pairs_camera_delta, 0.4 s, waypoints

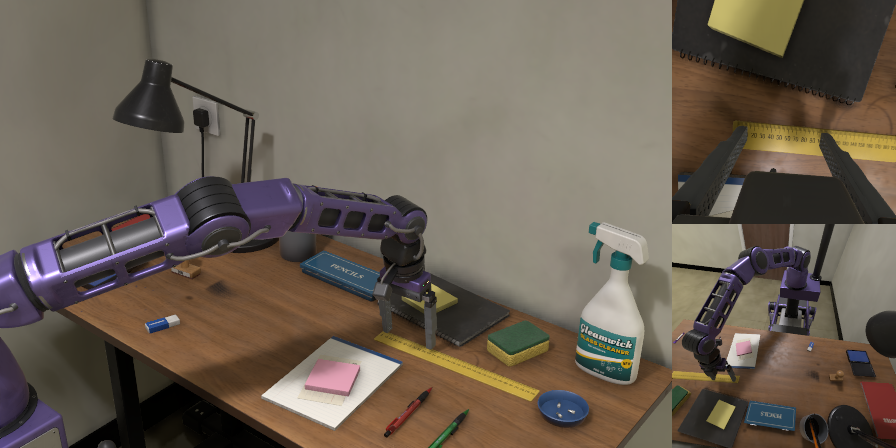R 130 196 1577, 9 83 55, 81 26 -53, 80. Camera 912, -2 -89 -45

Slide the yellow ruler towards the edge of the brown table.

position x=+2 y=+9 z=+1 rotation rx=+0.0 ry=+0.1 rz=-0.1
